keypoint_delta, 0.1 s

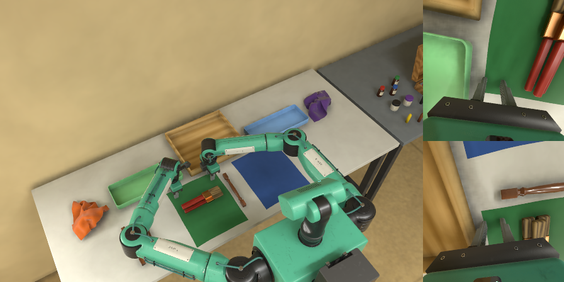R -41 1550 1081, 0 100 1, 51 0 -86, 30. L -210 1553 985, 0 100 0, 50 0 -86, 30. Base. Camera 1566, -2 77 64, 100 2 0

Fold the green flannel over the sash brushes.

R501504500 L500502500497500504502500496 B500500500
